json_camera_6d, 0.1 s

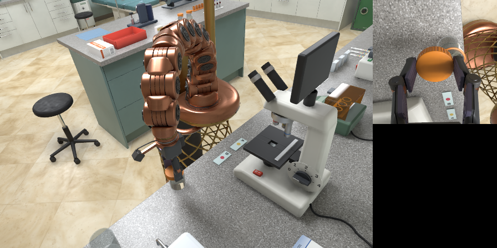R -42 146 794, 10 79 61, -54 -47 70, 52. Camera 717, -10 -78 -61
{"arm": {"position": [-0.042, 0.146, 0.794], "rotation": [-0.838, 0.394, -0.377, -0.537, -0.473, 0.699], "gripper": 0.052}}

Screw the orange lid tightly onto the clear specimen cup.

{"arm": {"position": [-0.031, 0.123, 0.820], "rotation": [-0.837, 0.401, -0.372, -0.537, -0.477, 0.696], "gripper": 0.043}}
